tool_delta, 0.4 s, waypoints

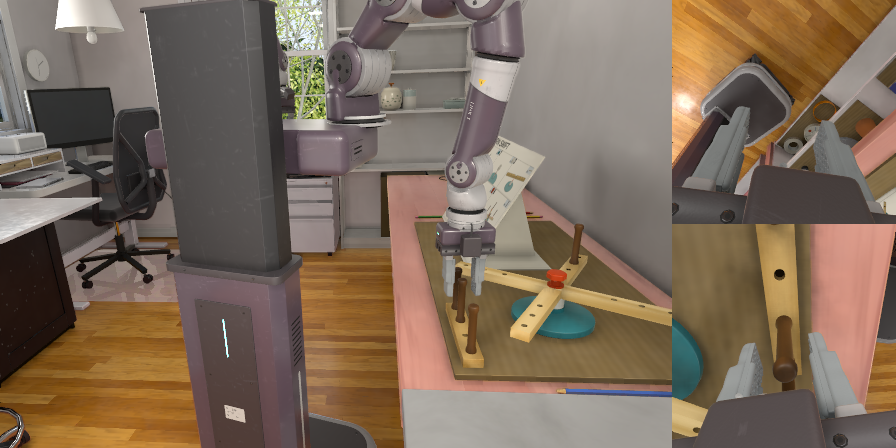R 223 374 766, 0 100 0, -100 0 -2, 41. L -179 159 1422, 0 100 0, 94 0 34, 56. Base. Camera 472, -1 30 95, 100 4 0

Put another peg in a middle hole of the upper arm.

R500500499500500500472 L500500500499500500500 B500500500
